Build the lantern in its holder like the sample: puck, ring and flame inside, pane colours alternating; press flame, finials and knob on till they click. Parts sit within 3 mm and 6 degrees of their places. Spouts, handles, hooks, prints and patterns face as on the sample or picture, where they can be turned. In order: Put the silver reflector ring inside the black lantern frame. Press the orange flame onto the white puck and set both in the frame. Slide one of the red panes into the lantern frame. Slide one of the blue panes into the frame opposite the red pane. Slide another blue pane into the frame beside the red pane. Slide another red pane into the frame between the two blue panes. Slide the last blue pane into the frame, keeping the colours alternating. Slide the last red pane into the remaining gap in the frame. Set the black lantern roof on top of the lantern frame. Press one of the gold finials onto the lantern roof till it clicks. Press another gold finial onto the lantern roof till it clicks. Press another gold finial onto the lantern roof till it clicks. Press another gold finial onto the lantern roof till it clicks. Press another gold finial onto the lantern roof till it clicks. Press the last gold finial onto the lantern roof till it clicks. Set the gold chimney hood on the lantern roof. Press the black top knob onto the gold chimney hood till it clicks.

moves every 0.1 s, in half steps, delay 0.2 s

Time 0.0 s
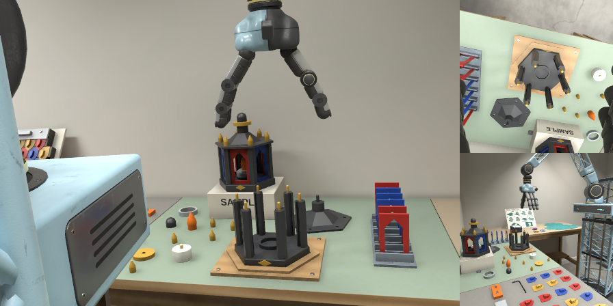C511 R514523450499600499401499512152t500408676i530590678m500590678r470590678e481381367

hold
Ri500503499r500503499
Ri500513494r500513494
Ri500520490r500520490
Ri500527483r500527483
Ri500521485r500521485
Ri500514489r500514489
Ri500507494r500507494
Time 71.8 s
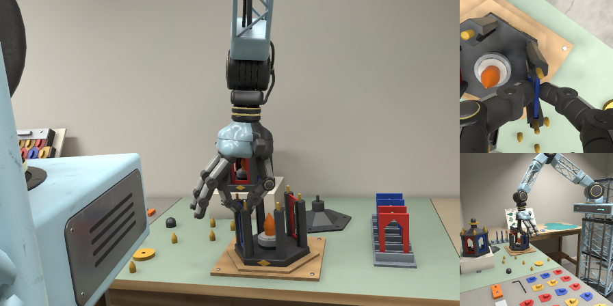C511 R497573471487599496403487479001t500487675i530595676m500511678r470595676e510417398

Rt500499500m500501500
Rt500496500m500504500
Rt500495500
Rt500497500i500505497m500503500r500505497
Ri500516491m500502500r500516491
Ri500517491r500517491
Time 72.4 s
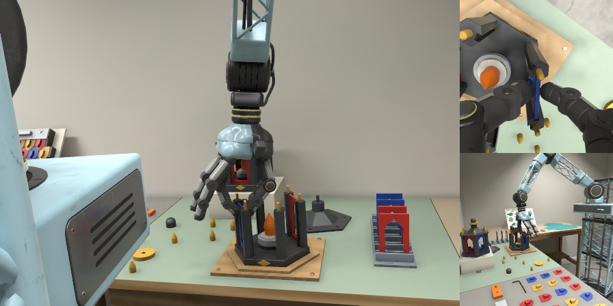C511 R497574471487599496403487479009t500483675i530595676m500515678r470595676e511417398

Rt500499501i500521487r500520487
R500494500i500515489r500515489
R500484500i500510492r500511492
R500464500r500506495
R500444500i500503497
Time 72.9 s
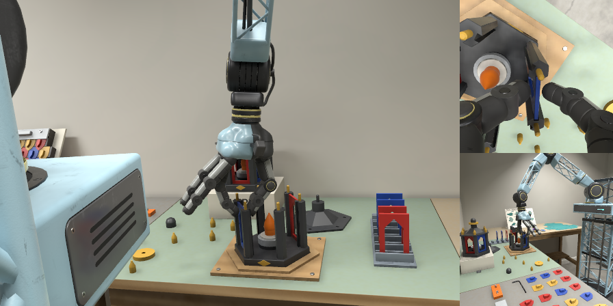C511 R497574471487599496403487479012t500481676i530619662m500517678r470618662e511417398

R512436502500508500500r500501499
R528444506500522500500
R545464510500532500500
R553486511500538500500
R555502512500540500500
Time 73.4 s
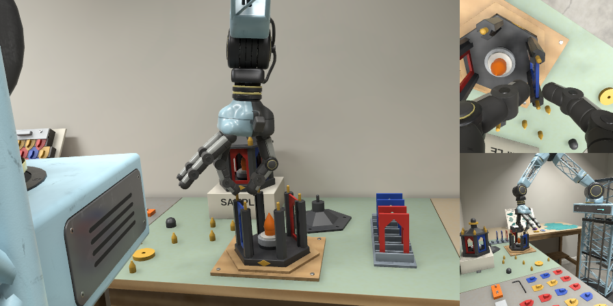C511 R499561471488599497402487485013t500481676i530624657m500517678r470624657e509410392

R555506512502540501500
R553508511502540501500
R556506510500540500500
R554506509500538500500
R553506511500538500500
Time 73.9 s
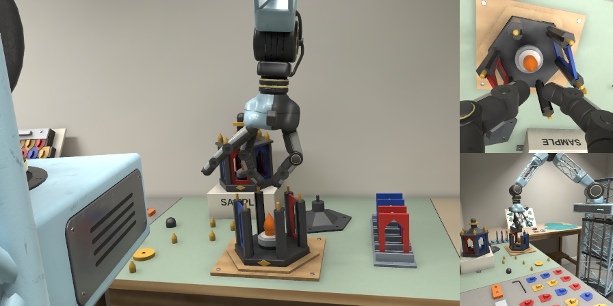C511 R513561474487599502403487519013t500481676i530624657m500517678r470624657e511411391

R553506511501540498500
R553506513501540498500
R553506513501538498500
R556506510500540500500
R556506510500540500500
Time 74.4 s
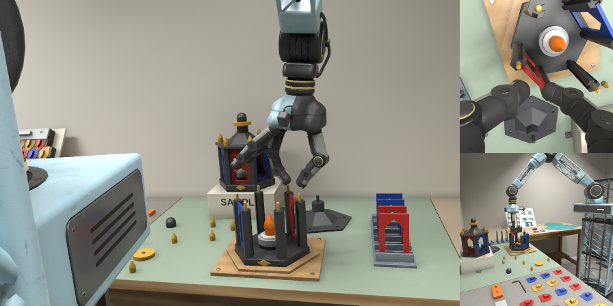C511 R527562477489599506415487551013t500481676i530624657m500517678r470624657e512413392

R553506511501540498500
R551506512501538498500
R553506511503538499500
R556506510501540498500
R553506511500540500500
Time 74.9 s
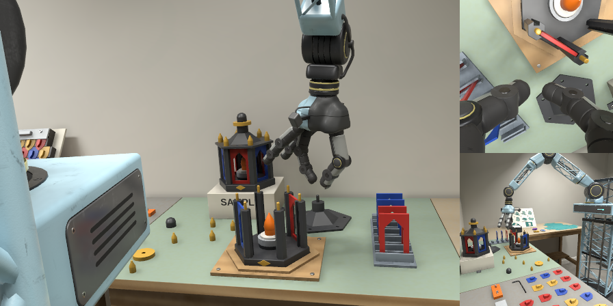C511 R541564480492599509438488578013t500481676i530624657m500517678r470624657e513417395

R551506512500540500500
R553506511501538498500
R555504512501538498500
R553506513501540498500
R553508513501540498500
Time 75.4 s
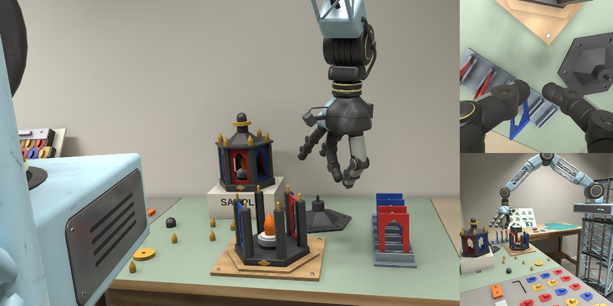C511 R555565483495599511469488594013t500481676i530624657m500517678r470624657e514421399

R553506511501540498500
R554506509500538500500
R553506511500538500500
R551506512501536498500
R543508510501534498500
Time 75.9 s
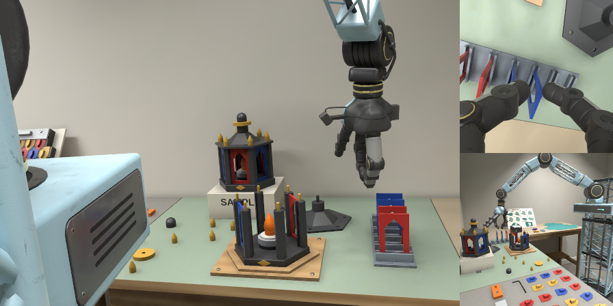C511 R568567486500599512503488599013t500481676i530624657m500517678r470624657e515428404

R531510507501524498500
R518518504500514500500
R508518503
hold
R500502500501500498500
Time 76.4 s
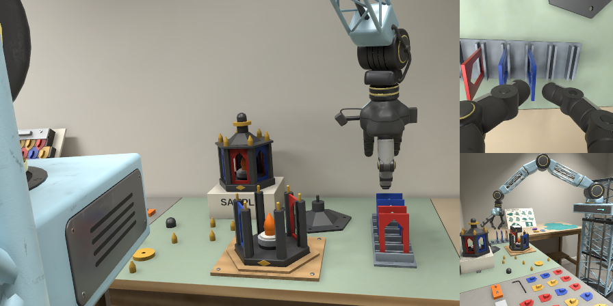C511 R578570489503599511527488595013t500481676i530624657m500517678r470624657e516434408

hold
hold
R499508497
R499516497
R500526500502498501500
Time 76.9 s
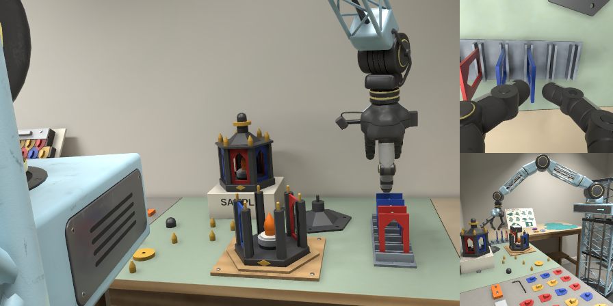C511 R579571489504599512528488595013t500481676i530624657m500517678r470624657e516435408

R502530501t500502500m500498500
R501528498t500506500m500495500
R498518499
R497510501t500506500m500495500
Rt500506500m500495500
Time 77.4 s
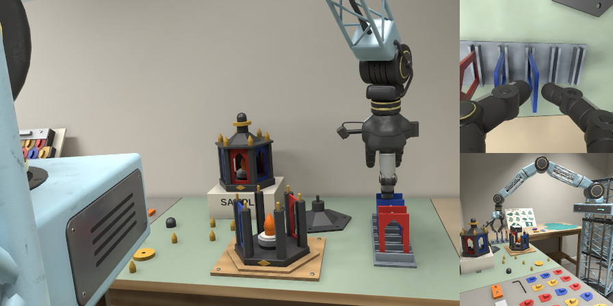C511 R579577488503599512527487595009t500482676i530624657m500515678r470624657e517438409

Rt500501499m500498499
Rt500504498i500497503m500492496r500497502
Rt500508496i500494505m500485493r500493506
Rt500511495i500493506m500482492r500492506
Ri500492506m500483492r500492506
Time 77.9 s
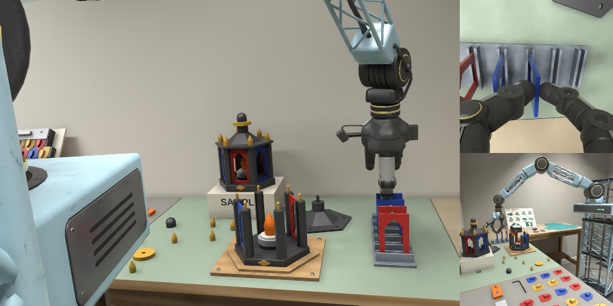C511 R578578489503599512527487595002t500487676i530624657m500512678r470624658e518439409

R500494500t500511495i500492506r500492506
R500484500i500492506r500492505
R498468499i500492505r500492505
R496452499i500492505r500492505
R481440499i500492505r500492505
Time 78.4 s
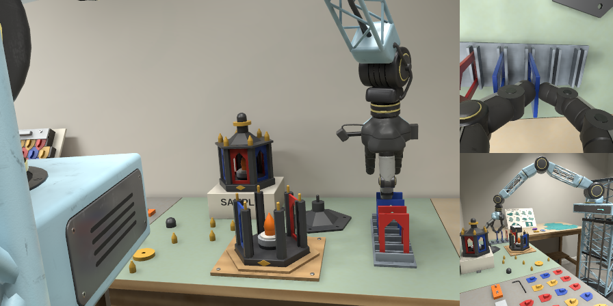C511 R579577489503599512527487595000t500488675i530612666m500510678r470611667e517439409

R457432501i500492505r500492504
R434428501i500492504r500492504
R421426501i500494503r500493504
R416428501500502500500
R414430502i500496502
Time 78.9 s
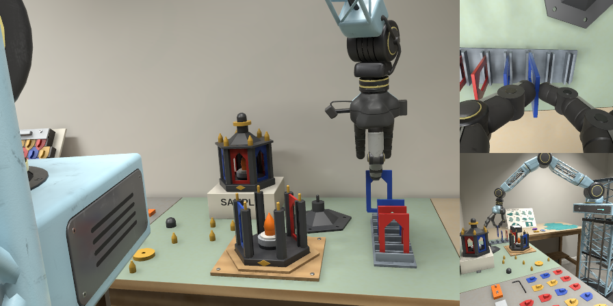C511 R571563489504599513527487595000t500488675i530600674m500510678r470599674e510426406

R408436500
R404442501
R399450501
R397460502499502502500
R395472502
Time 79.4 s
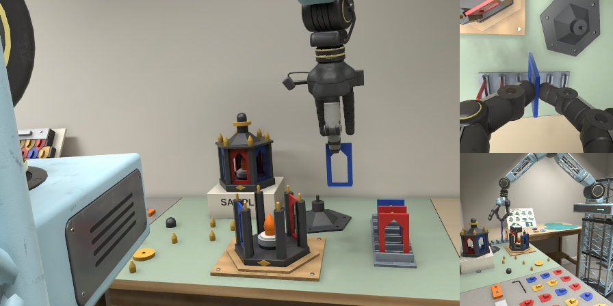C511 R549546489504599513528486595000t500488675i530595676m500510678r470595677e495408402

R393482501
R399490501500500500500
R412500502
R438510501
R468520501
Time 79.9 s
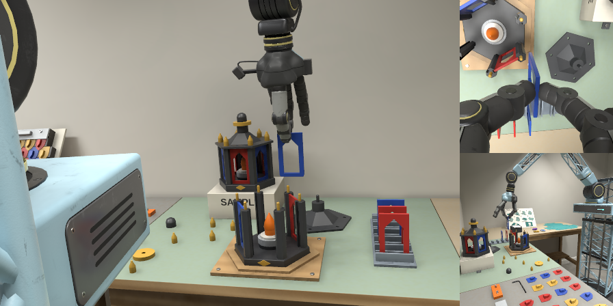C511 R522539489504599513529486595000t500488675i530595677m500510678r470595677e479398399

R489518500
hold
hold
hold
hold
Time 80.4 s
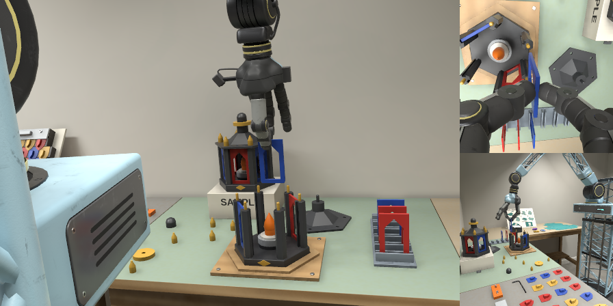C511 R514542489504599513529486595000t500488675i530595677m500510678r470595677e475398400

R500506500
R501512498497500501500
R501518498
R500520500
R500520500
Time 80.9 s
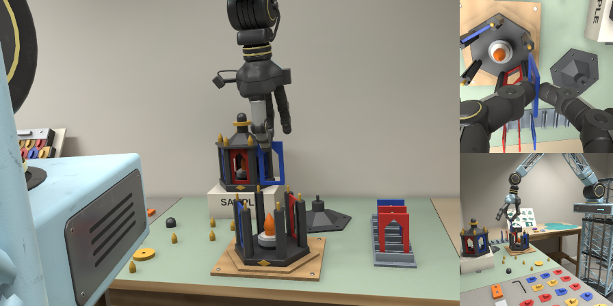C511 R514544489504599512529487595000t500488675i530595677m500510678r470595677e475398401

R498518499
R500518500
R500514500
R500508500
hold
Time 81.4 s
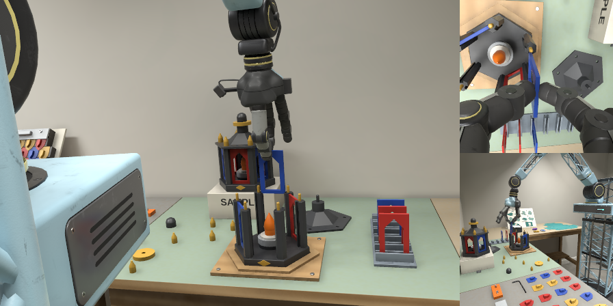C511 R514549489504599512529487595000t500488675i530595677m500510678r470595677e477401403

hold
R500500500
R500502500
R500512500
R500526500
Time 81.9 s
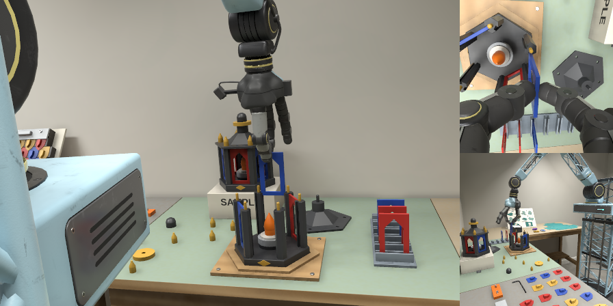C511 R514549489504599512529487595000t500488675i530595677m500510678r470595677e477401404

R500548500
R500564500
R500574500
R500574500
R500562500
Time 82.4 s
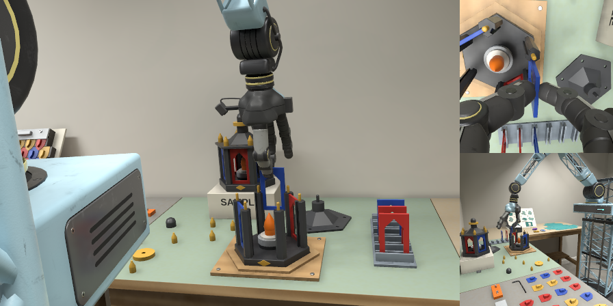C511 R514560489504599512529488595000t500488675i530595677m500510678r470595677e479406408

R500546500
R500530500
R501522498
hold
R500504500
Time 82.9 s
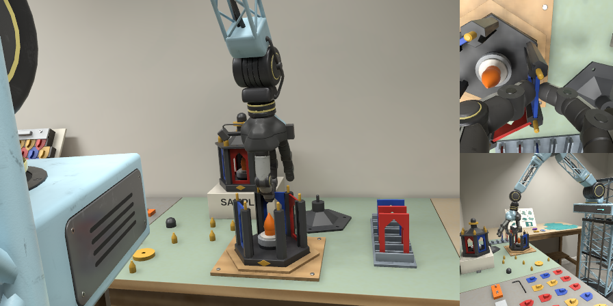C511 R514573489504599512529487595000t500488675i530595677m500510678r470595677e481414414

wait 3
Rt500505498m500491497
Rt500499500m500499500
Rm500501500
hold
Rt500499500
Rm500501500
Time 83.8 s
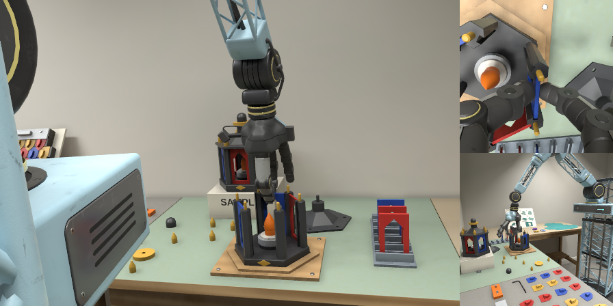C511 R514573489504599512529487595002t500487675i530595677m500512678r470595677e482414414

Rt500496500m500504500
Rt500495500
Rt500496500i500506497r500505497
Ri500517491r500517491
Ri500520488r500519489
Ri500519487r500518489
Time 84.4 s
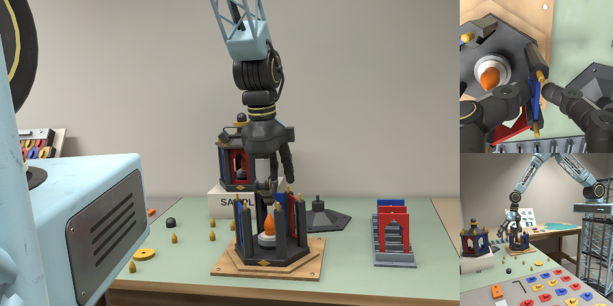C511 R514574489504599512529487595011t500482675i530595676m500516678r470596676e482415414

R501494498i500514490r500513490
R501484498i500510492r500510492
R500464500r500507494
R498444499
R515438493
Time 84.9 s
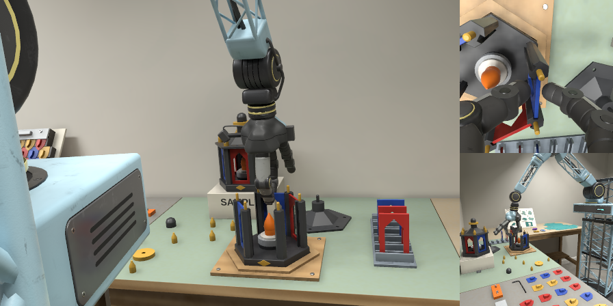C511 R514573489504599512529487595012t500482675i530622660m500516678r470620661e482414414

R547450481i500501499
R579474470
R600498465
R604514461
R606518460
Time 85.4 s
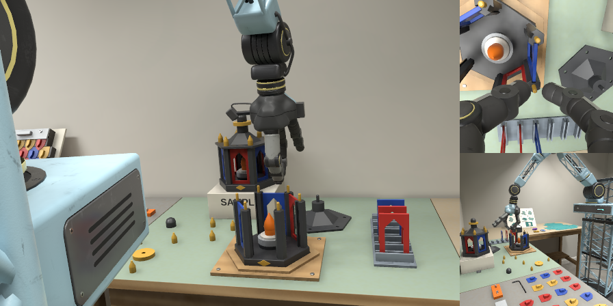C511 R522561486504599512529487595012t500482675i530624657m500517678r470624657e484407407

R606518460500498500500
R607518458
R608516461
R606516460
R599516464
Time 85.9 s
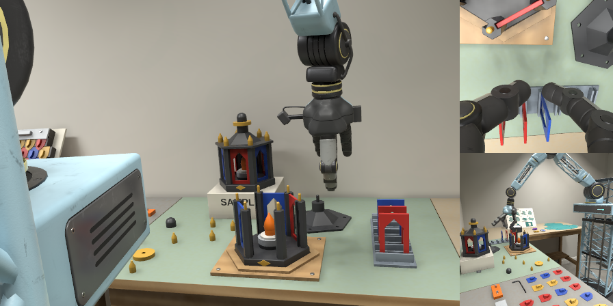C511 R548565476503599512528488595012t500482675i530625657m500517678r470624657e501412401

R586516468
R560518475
R530520488499500497500
R508518496
R499510502
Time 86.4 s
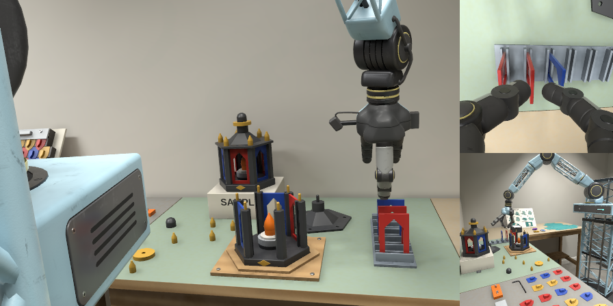C511 R571569467503599512528488595012t500482675i530625657m500517678r470624657e515419396

R500502500500500500500
hold
hold
R498500499
hold
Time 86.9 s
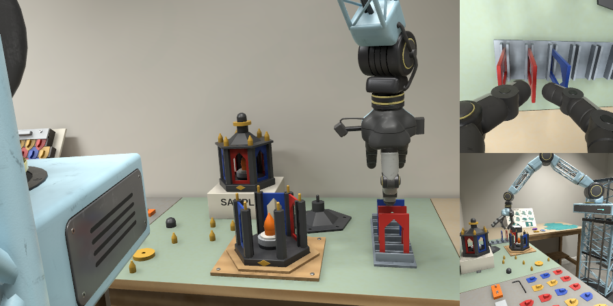C511 R573571467503599512528488595012t500482675i530625657m500517678r470624657e516421397

R500504500
R500512500
R500520500
R502528501
R502528501t500503500m500497500
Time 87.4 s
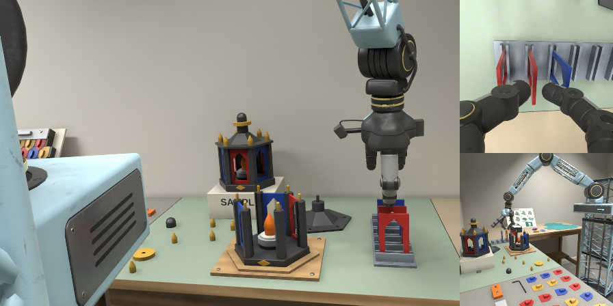C511 R572573467503599512528488595012t500482675i530625657m500517678r470624657e516422397

R500524500t500504500m500495500
R500514500
R498506499t500504500m500495500
Rt500504500m500495500
Rt500499500m500499500
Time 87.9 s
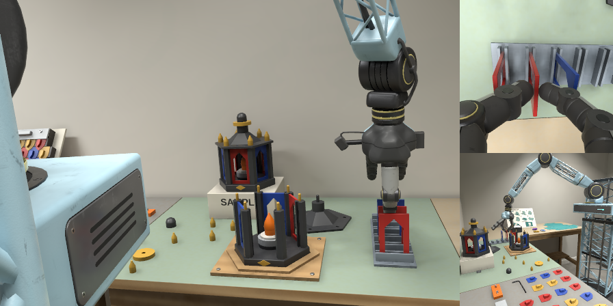C511 R573578467503599512528488595004t500485675i530625657m500512678r470624657e518426399

Rt500503499i500498502m500494497r500498501
Rt500507497i500493506m500487494r500494505
Rt500511495i500493506m500484492r500493506
R500498500i500492506r500492506
R500490500t500511496i500492506m500484493r500492506
R500478500i500492506r500492506
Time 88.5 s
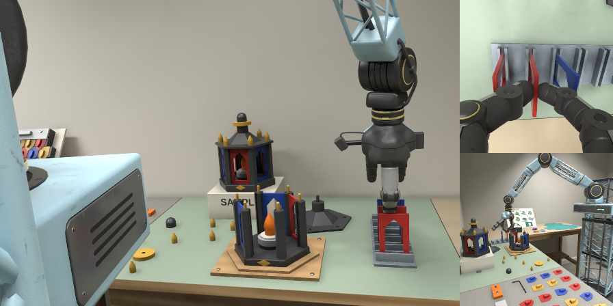C511 R572578467504599512528488595000t500486675i530619661m500510677r470619661e518426399

R496460500500498500500i500492505r500492505
R489444502500496500500i500492505r500492505
R468434507500486500500i500492505r500492505
R442432513500476500500i500492505r500492505
R420432520500468500500i500492504r500493504
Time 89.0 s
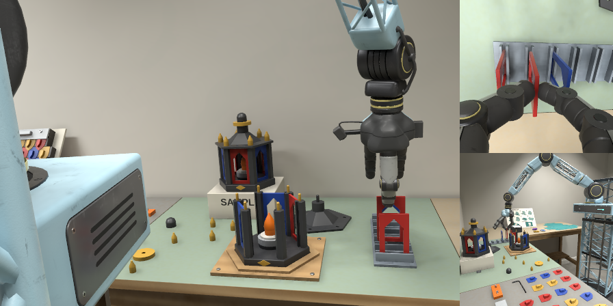C511 R572571467503599512527488596000t500487675i530607670m500510678r470607670e516421397

R413430521500466500500
R411432523500464500500
R409436522499464502500i500497501
R406442523499462502500
R407448521499462502500
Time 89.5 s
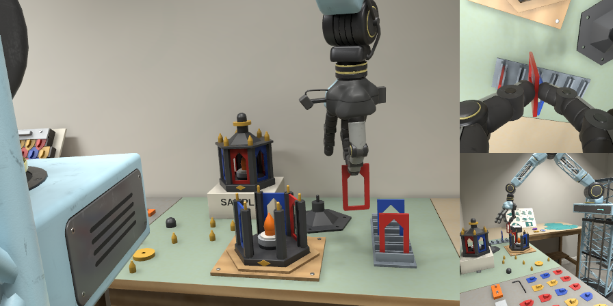C511 R553554472501599513501487599000t500487675i530597675m500510678r470598675e506407391

R404456522500462500500
R403464522500462500500
R404474524500460500500
R406482523499460502500
R406488523499462502500
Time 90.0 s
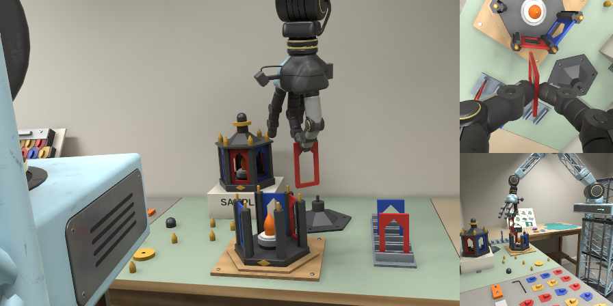C511 R529542477497599513468487594000t500487675i530595676m500510678r470598675e496398387

R406492523499464502500
R416498520500466500500
R432504517500472500500
R460514511499484502500
R482520504499494502500
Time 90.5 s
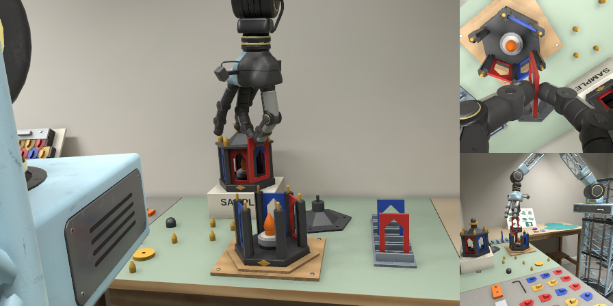C511 R506539483493599511439487578000t500487675i530595676m500510678r470598675e491396389

hold
R500506500
R500500500502500501500
hold
hold
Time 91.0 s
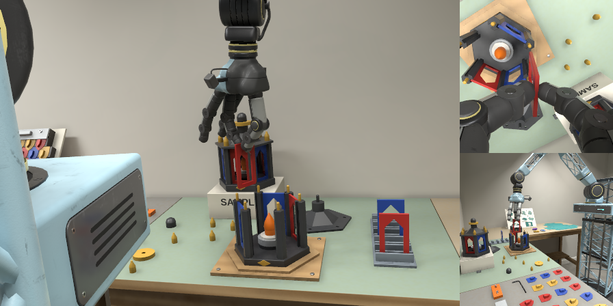C511 R500542484491599510433487573000t500487675i530595676m500510678r470598675e490398391

R500506500498498499500
R497514501497498497500
R499520502
R500520500499500497500
R501518498
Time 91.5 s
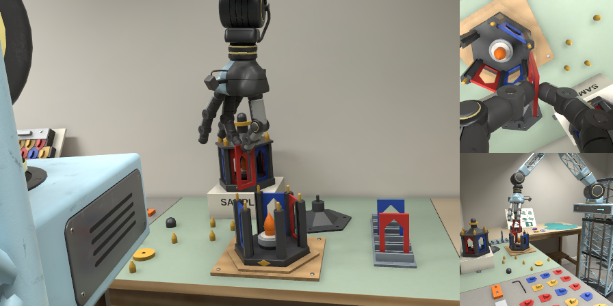C511 R500543484492599509432488573000t500487675i530595676m500510678r470598675e491398392

R498518499
R499518502
R500516500
R500510500
hold
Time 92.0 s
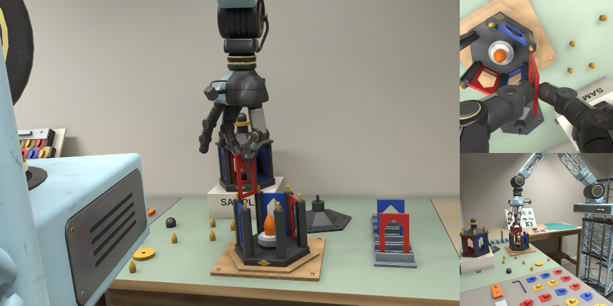C511 R500548485493599509432489573000t500487675i530595676m500510678r470598675e491400395

R500500500
hold
hold
R500510500
R500526500
R500548500
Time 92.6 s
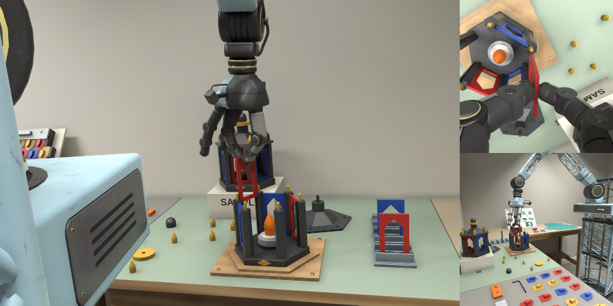C511 R500549485493599509432489573000t500487675i530595676m500510678r470598675e491401395

R500564500
R498576499
R500574500
R500562500
R501546498
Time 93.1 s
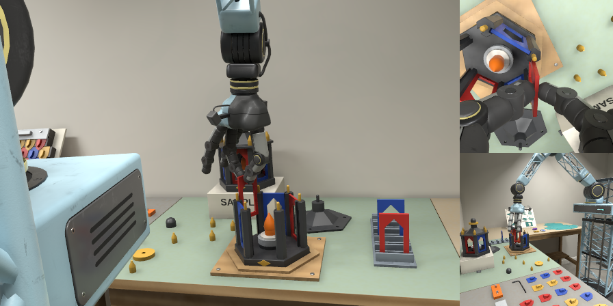C511 R500562485493599508432489573000t500487675i530595676m500510678r470598675e494408401

R500530500
R500522500
hold
R500504500
hold
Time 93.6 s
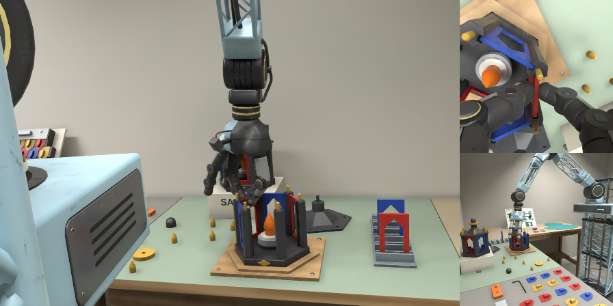C511 R500573485493599508432489573000t500487675i530595676m500510678r470598675e496414407

hold
Rt500508497m500488495r500499500
Rt500503499m500496499
Rt500499500m500501500r500501500
Rr500501500
Rt500499500
Rt500499500m500500499
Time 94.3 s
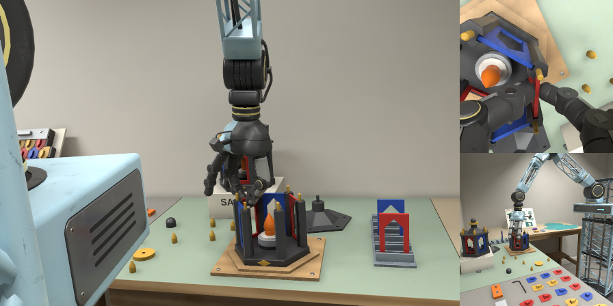C511 R500573485493599509432489573001t500487675i530595676m500511678r470598675e496414407

Rt500497500m500502500
Rt500495500m500504500
hold
Rt500498500i500513493m500503500r500512493
Rt500499500i500517491r500515491
Ri500517490r500515490
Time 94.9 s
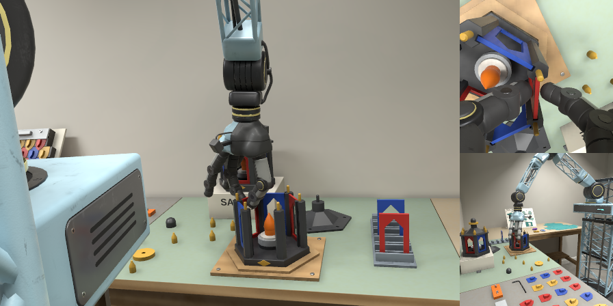C511 R500574485493599509432489573010t500482676i530595676m500515678r470598675e496414407

R500498500i500515489r500512491
R500488500i500513490r500511491
R500476500r500509493
R503454499i500506496r500506495
R510440497500504500500
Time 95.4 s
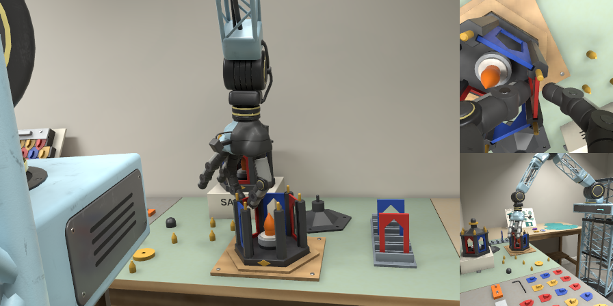C511 R500573485493599509432489573012t500481676i530619662m500517678r470618662e495414406

R538440495500516500500
R569454493500528500500r500502498
R591478491499534502500
R599496492499538502500
R600508488500538500500
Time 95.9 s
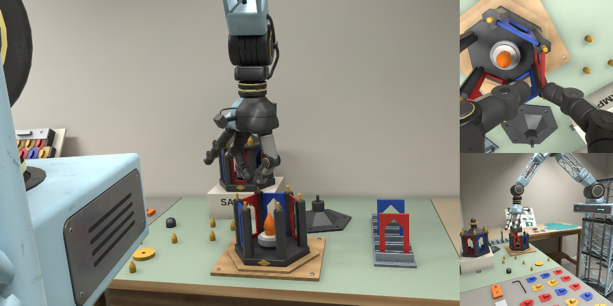C511 R507561484494599510440489579012t500481676i530624657m500517678r470622659e495407400

R599506492500540500500
R600506490500540500500
R600506490502538501500
R602506491503538499500
R600504490501538498500
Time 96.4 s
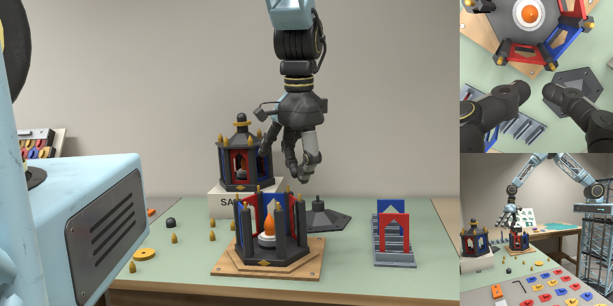C511 R532561482496599511470489595012t500481676i530624657m500517678r470622659e502411398

R600506490500540500500
R599506492500540500500
R600506490501538498500
R595510490501536498500
R577526492501532498500
